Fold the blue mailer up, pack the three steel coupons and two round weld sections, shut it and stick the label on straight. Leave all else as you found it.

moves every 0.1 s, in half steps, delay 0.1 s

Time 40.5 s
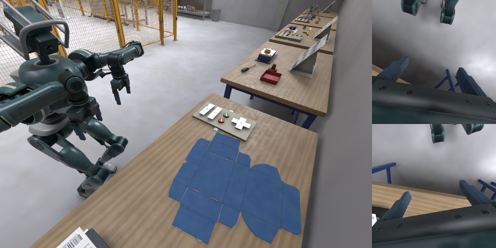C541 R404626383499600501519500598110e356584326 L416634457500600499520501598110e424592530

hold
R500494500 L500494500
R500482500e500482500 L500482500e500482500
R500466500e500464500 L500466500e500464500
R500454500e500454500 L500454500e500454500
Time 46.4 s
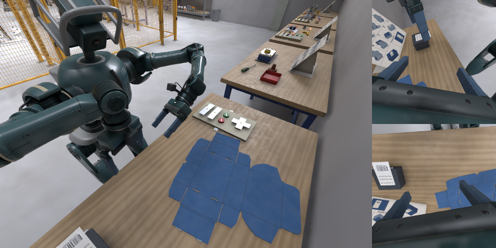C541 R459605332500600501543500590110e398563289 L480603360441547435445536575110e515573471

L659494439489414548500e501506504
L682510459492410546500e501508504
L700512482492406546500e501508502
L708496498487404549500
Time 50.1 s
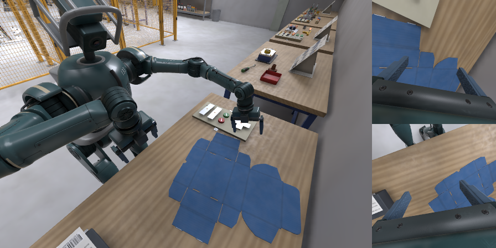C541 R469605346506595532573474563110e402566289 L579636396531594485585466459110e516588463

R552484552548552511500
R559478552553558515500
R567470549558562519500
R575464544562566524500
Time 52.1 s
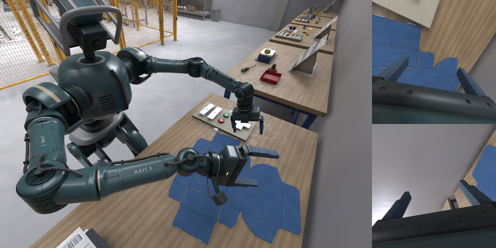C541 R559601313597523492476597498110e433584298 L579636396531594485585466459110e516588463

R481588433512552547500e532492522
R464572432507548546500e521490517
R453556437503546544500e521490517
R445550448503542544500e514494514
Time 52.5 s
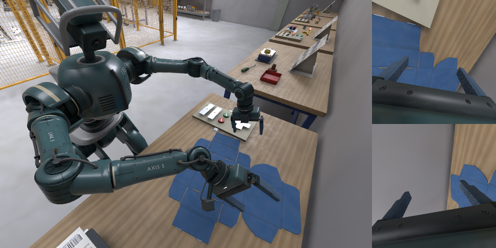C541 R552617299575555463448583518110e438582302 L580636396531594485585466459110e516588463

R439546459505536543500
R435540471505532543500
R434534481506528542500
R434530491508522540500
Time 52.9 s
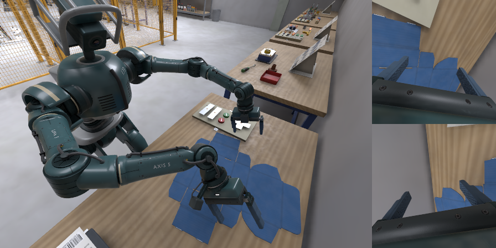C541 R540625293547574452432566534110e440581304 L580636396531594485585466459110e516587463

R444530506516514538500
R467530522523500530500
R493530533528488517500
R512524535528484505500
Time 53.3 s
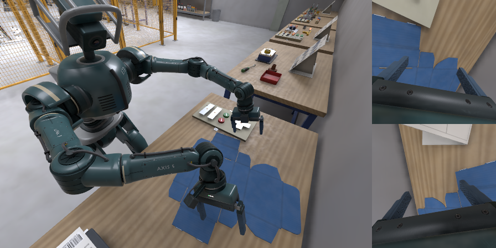C541 R531633297525590464420540544110e442582306 L580636396531594485585466459110e516587463

R517518532525484498500e503510501
R517512529521486495500e500504500
R513508520517488496500e500502500
R510504515512492497500
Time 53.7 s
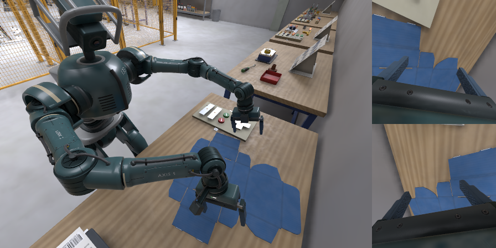C541 R534635302529594480416535542110e443584306 L580636396531594485585466459110e516588463

R507502510508496497500
hold
hold
R502500499500498500460 L500500500500500500460
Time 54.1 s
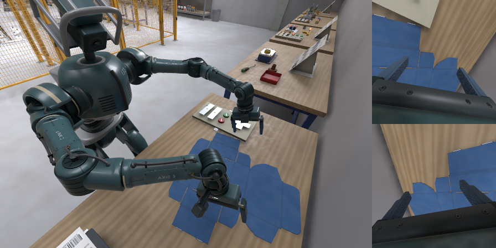C541 R535636304531594485416534541110e443584306 L580636396531594485585466459110e516588463

R502500499500498500460 L500500500500500500460
R500500500500500500460 L500500500500500500460
R500500500499500498460 L500500500500500500460
R499500498499500498460 L500502500500500500460
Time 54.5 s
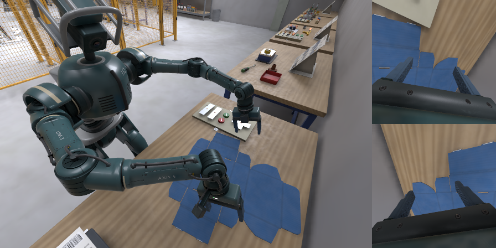C541 R535636304531594485415534541087e443584306 L580636396531594485585466459087e516588463

R499500498500500500460 L500502500500500500460
R500502500501500502460 L500500500500500500460
R501500502500500500460 L500500500500500500460
R501500502500500500460 L500500500500500500460
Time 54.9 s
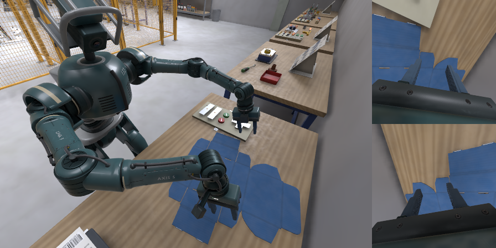C541 R535636304531594485415534541047e443584306 L580636396531594485585466459046e516588463

R500500500500500500460 L500500500500500500460
R500500500500500500463 L500500500500500500463
hold
hold
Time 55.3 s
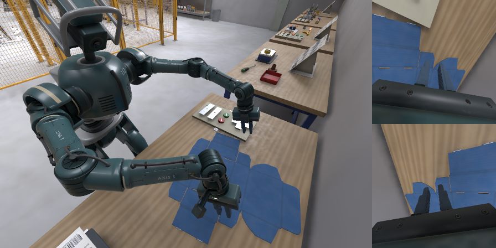C541 R535636304531594485415534541015e443584306 L580636396531594485585466459015e516588463

hold
hold
R499538491 L509536511
R497576481 L518572519e499530506
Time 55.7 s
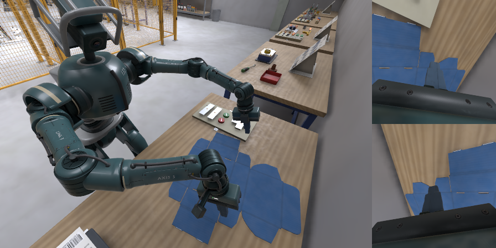C541 R535638303531594485415535541000e443586306 L580638397531594485584465459000e516589463

R496596476 L521592524e499536503
R495590479 L519588521
R496590483 L515588519
R498588487 L512586514
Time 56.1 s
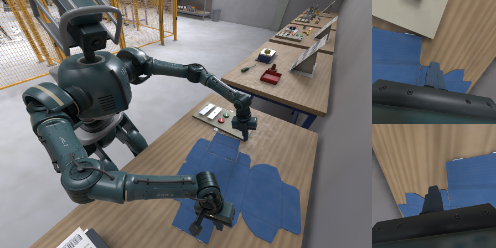C541 R534659299531594485415534541000e442596306 L585658402531594485585466459000e516598463

R500574493 L504572507
R499554498 L501552502
R500528500 L500526500
hold
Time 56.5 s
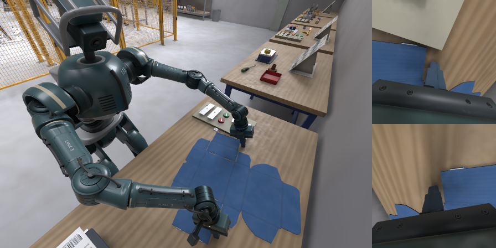C541 R533671298531594485415534541000e443601308 L585669402531594485585466459000e515603461

L500506500500502500500
R500500500
hold
hold
R500504500
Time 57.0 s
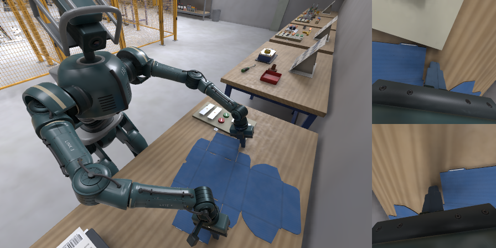C541 R533671298531594485416535541000e443602308 L585669402531594485584465459000e515604461

R502506499
hold
hold
R490504507 L489504505
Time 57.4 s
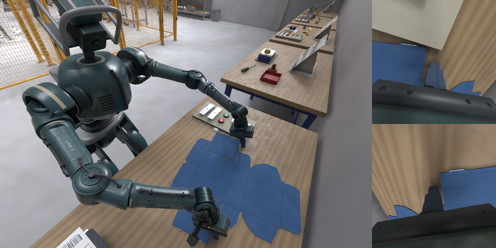C541 R533671298531594485416535541000e443602308 L585669402531594485584465459000e515604461

R475502512e476490475 L475504512
R450504519e459484460 L450504519
R434504523 L432504524e499488570
R426504523499498503500 L423504525
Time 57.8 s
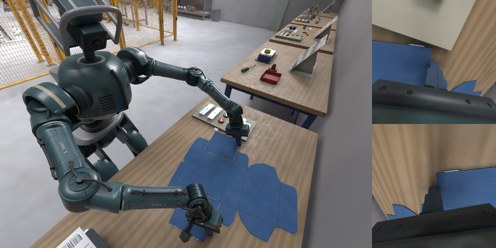C541 R525671301532594485416535541000e435600300 L577669406532593485584464459000e515602473

R426506523 L423504525
R425506524 L424504527501498504500
R425506524 L423504525
R425506524 L423504525
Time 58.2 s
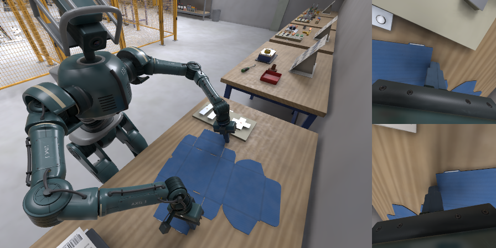C541 R509671306532593484416536540000e423598293 L561669411532594485585465460000e513601486

R426506523502500503500 L425504524
R432506521 L434504523
R446504517 L446500517e490494528
R472486509 L472484509e498484511
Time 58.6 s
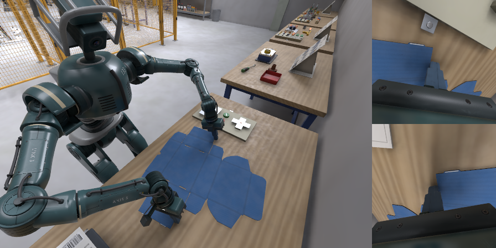C541 R497671310532594485416535540000e415598289 L548669415532594485585465460000e510601493

R494464506 L492462496499500503500
R497446528503500505500 L484446472493502514500
R484444559505500511500e519472504 L460444452487504528500
R466464583506500513500e523476506 L448460429483504533500
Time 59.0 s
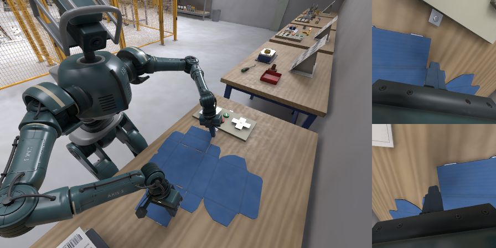C541 R493661317528595487414531541000e414593289 L542659411521596480587472460000e511597493

R455486591505500511500 L446482416483504533500
R452496593506500513500 L445492407483506533500
R452498593506500513500 L445494407483506533500
R452498593506500513500 L446494409483504533500e511514437
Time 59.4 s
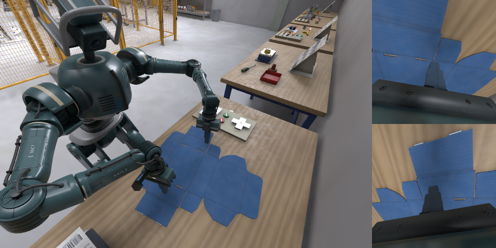C541 R485659335520597490412522542000e417592290 L531656394499595470590487459000e513599485

R450498594506500513500 L448494415484504530500
R450498594506500513500 L469496446491502518500
R451498596506500513500
R453496594505500511500 L500500500498500501500
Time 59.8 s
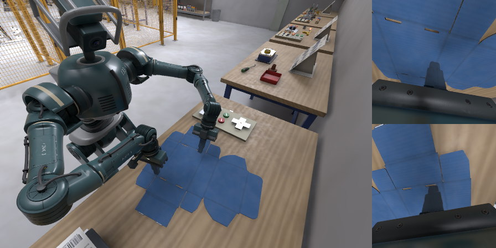C541 R474658355511599494410512543000e426594294 L523655380482591462590500457000e515602473

R452496593506500513500e556504537
R449498592506500513500 L500500500
R454498586505500511500
R472498555504498507500
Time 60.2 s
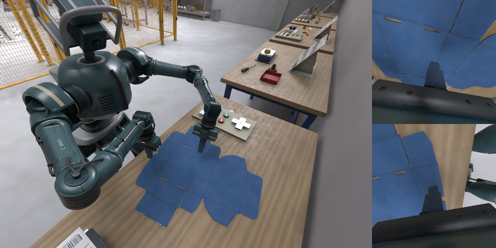C541 R462657377501600498410502543000e442596306 L523655380482591462590500457000e515602473

R491500518
hold
hold
R501524519500502500500 L499508498500500500540
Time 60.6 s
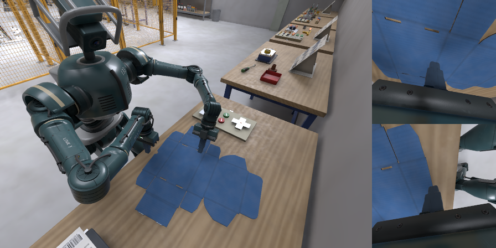C541 R460657380500600500409501542000e443597307 L523655380482591462590500457000e515602473

R501548538 L498516497500500500540
R502562535 L498520497500502500540
R502562521 L498520497500502500540
R501548509 L498520497500500500540
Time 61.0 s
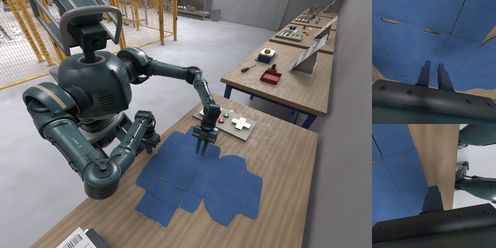C541 R461669386500600499410500543000e447605313 L522659379481591462590500456026e514604472

R501530502 L499520496500500500540
R501518502 L501520497500500500540
L499522498500500500540
L500520500500500500540
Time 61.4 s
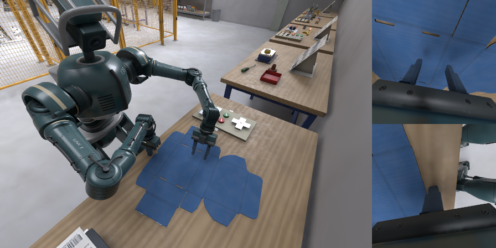C541 R461671387501600500410501543000e447606313 L522662379482591462590500456058e514606472

L500520500500500500534
L502520499
L502520499
L503520501
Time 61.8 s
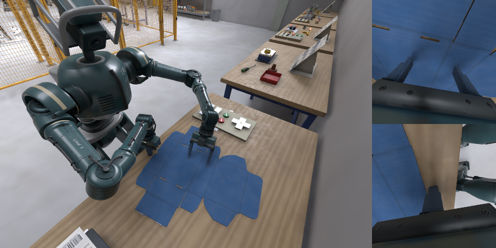C541 R461671387500600500410501543000e447606313 L522667378482591462590500456094e514608471

L501518502
L501516502
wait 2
R503510501 L501518502
R506504498 L501520502
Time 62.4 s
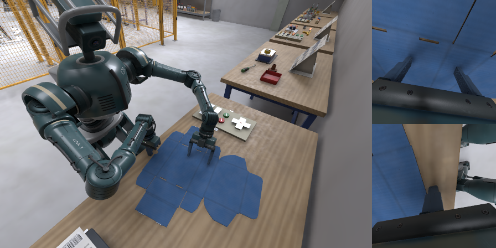C541 R461671387500600500410501543000e447606313 L522668378482590461590500456096e513609471

R511502498
R517502493
R520502491
R519502489
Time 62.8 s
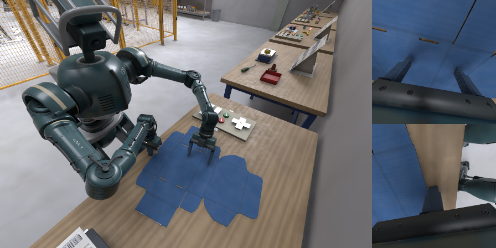C541 R463671386500600500410500543000e447605313 L522668378481590461590500456096e513609471

hold
L499522503
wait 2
R508498494
R507494496
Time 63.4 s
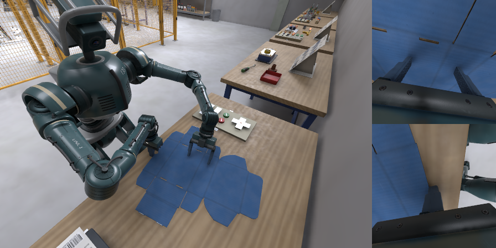C541 R463671386499600500410499543000e447605313 L522668378482590461590500457096e513609471

R508490497
R508488497
R508488497
R508486497
